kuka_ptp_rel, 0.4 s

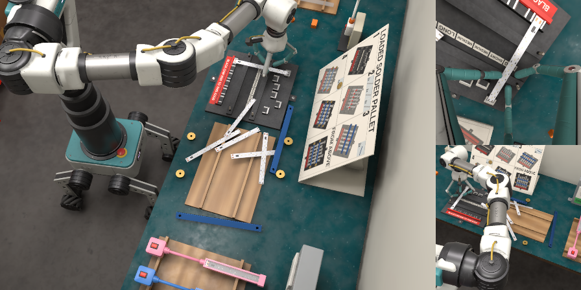R joints 95 -6 -103 59 100 -80 -17, 651 144 -2, -7 1 -100, 16 99 0, 29, tips 0 -21 167, 18 10 168, -18 10 167. Torso joints 283. Base. Camera 674 -793 1253, -10 45 -89, 99 15 -4

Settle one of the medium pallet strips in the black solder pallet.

PTP_REL {A1 5.07, A2 11.04, A3 -1.46, A4 21.04, A5 -4.07, A6 1.18, A7 -8.52}
GRIP(32.5)
SET_thumb({thumb_x 0.0, thumb_y 1.4, thumb_z -1.3})
SET_index({index_x 0.9, index_y 0.6, index_z -0.9})
SET_middle({middle_x -1.0, middle_y 0.4, middle_z 0.0})
